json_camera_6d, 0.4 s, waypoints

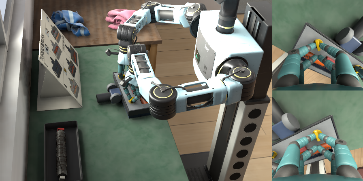R -47 -70 1720, -3 77 63, 15 -62 77, 4, tips 18 -11 130, 19 9 130, -19 5 128, -19 -7 128. L -5 24 1607, -3 77 63, -76 -43 48, 7, tips 19 11 130, 19 -12 131, -19 -7 129, -19 7 129. Base. Camera 1905, 4 -77 -63
{"right": {"position": [-0.047, -0.070, 1.720], "rotation": [-0.988, -0.119, 0.096, 0.149, -0.624, 0.767], "gripper": 0.004, "thumb": [0.018, -0.011, 0.130], "index": [0.019, 0.009, 0.130], "middle": [-0.019, 0.005, 0.128], "ring": [-0.019, -0.007, 0.128]}, "left": {"position": [-0.005, 0.024, 1.607], "rotation": [-0.644, 0.466, -0.606, -0.764, -0.428, 0.483], "gripper": 0.007, "thumb": [0.019, 0.011, 0.130], "index": [0.019, -0.012, 0.131], "middle": [-0.019, -0.007, 0.129], "ring": [-0.019, 0.007, 0.129]}, "base": [0.000, 0.000, 0.000]}

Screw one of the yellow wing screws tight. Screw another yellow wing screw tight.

{"right": {"position": [-0.058, -0.060, 1.709], "rotation": [-0.389, -0.589, 0.708, 0.921, -0.224, 0.320], "gripper": 0.000, "thumb": [0.019, -0.002, 0.126], "index": [0.019, -0.004, 0.123], "middle": [-0.019, -0.004, 0.124], "ring": [-0.019, 0.002, 0.124]}, "left": {"position": [0.000, 0.036, 1.594], "rotation": [-0.988, -0.122, 0.094, 0.150, -0.624, 0.767], "gripper": 0.000, "thumb": [0.019, 0.005, 0.128], "index": [0.019, -0.002, 0.127], "middle": [-0.019, -0.001, 0.126], "ring": [-0.019, 0.001, 0.127]}, "base": [0.000, 0.000, 0.000]}
